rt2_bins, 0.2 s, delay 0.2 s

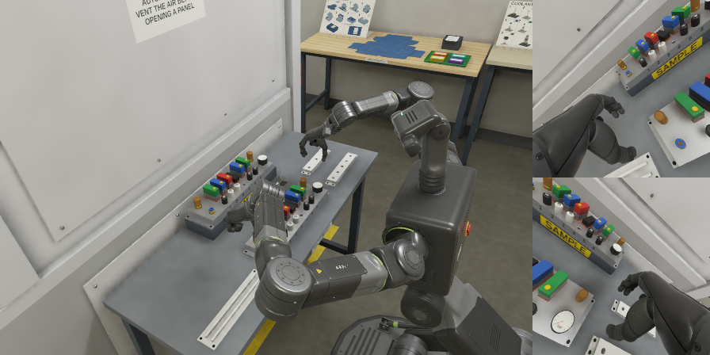R 494 -233 141, 0 1 -100, 100 1 0, 64, tips 15 7 124, 24 86 125, 6 87 125, -10 40 66, -21 39 60. L 491 237 141, 0 0 -100, -100 0 0, 64, tips 15 -7 124, 24 -86 125, 7 -87 125, -10 -40 66, -21 -39 60. Base. Camera -56 893 970, 46 -66 -60, -84 -53 -6

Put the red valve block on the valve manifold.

1 128 128 128 128 128 128 84 128 128 128 128 128 128 128 128 128 128 128 128 128 128 128 128 128 128 128 128 128 85 128 128 128 128 128 128 128 128 128 128 128 128 128 128 128 128 128 128
